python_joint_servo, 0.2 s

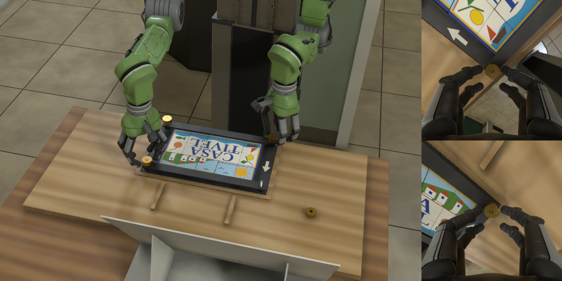R joints -12 -10 63 46 137 123 -169, 505 -107 56, 0 0 -100, 75 -66 0, 31, tips 18 -24 147, 18 24 147, -18 23 147, -18 -23 147. L joints -2 -18 2 133 110 159 158, 304 192 56, 0 0 -100, -69 -72 0, 31, tips 19 24 147, 18 -23 147, -18 -23 146, -18 23 147. Torso joints 807. Base. Camera 1394 403 1004, -70 -26 -66, -35 94 1
right.servo_j([-0.210, -0.178, 1.107, 0.798, 2.399, 2.142, -2.950])
right.gripper.move(0.031)
right.move_thumb(0.018, -0.024, 0.147)
right.move_index(0.018, 0.024, 0.147)
right.move_middle(-0.018, 0.023, 0.147)
right.move_ring(-0.018, -0.023, 0.147)
left.servo_j([-0.027, -0.322, 0.037, 2.323, 1.925, 2.775, 2.761])
left.gripper.move(0.031)
left.move_thumb(0.019, 0.024, 0.147)
left.move_index(0.018, -0.023, 0.147)
left.move_middle(-0.018, -0.023, 0.146)
left.move_ring(-0.018, 0.023, 0.147)
torso.move(0.807)
base.move(0.000, 0.000, 0.000)

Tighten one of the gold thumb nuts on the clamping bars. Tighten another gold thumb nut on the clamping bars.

right.servo_j([-0.209, -0.177, 1.103, 0.800, 2.399, 2.143, -2.934])
right.gripper.move(0.020)
right.move_thumb(0.018, -0.018, 0.147)
right.move_index(0.018, 0.018, 0.147)
right.move_middle(-0.018, 0.018, 0.147)
right.move_ring(-0.018, -0.018, 0.147)
left.servo_j([-0.029, -0.325, 0.045, 2.320, 1.918, 2.784, 2.739])
left.gripper.move(0.020)
left.move_thumb(0.019, 0.018, 0.147)
left.move_index(0.018, -0.017, 0.147)
left.move_middle(-0.018, -0.019, 0.146)
left.move_ring(-0.018, 0.018, 0.147)
